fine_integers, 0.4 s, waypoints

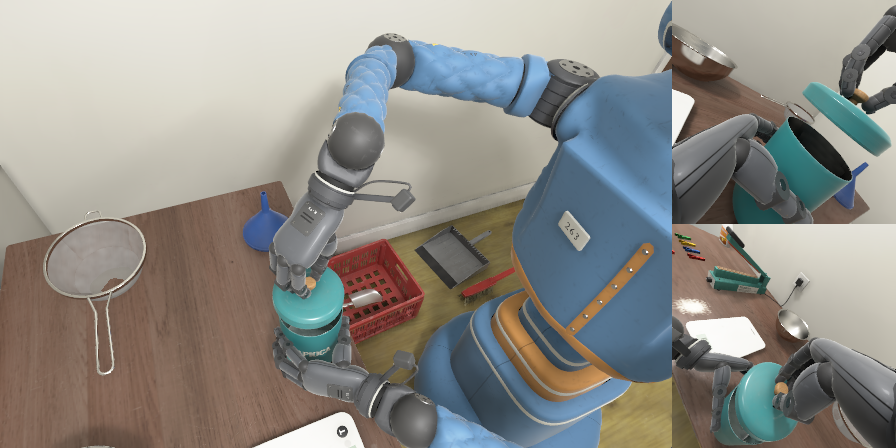R 640 -101 965, 0 0 -100, 91 42 0, 10, tips 15 32 123, 25 60 125, 6 57 125, -13 52 121. L 641 -89 827, -9 -96 -26, -100 9 0, 96, tips 17 14 122, 29 -101 124, 6 -101 124, -17 -98 121. Camera 749 224 1491, -27 -60 -76, -93 37 4
64050,-10102,96515,-16879,-26494,82,1019,1530,3192,12294,2469,6033,12510,560,5688,12467,-1302,5214,12134,64137,-8919,82746,13228,-14512,10184,9600,1695,1366,12159,2860,-10140,12449,560,-10084,12428,-1720,-9819,12072

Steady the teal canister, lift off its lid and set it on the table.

64181,-10409,96504,-16883,-26492,82,0,2530,7092,10294,2266,3390,11291,560,4291,11752,-1310,5206,12135,64218,-8824,82616,13262,-14511,10180,8352,1806,-1130,12659,2760,-8840,12649,560,-8981,12428,-1719,-9409,12175
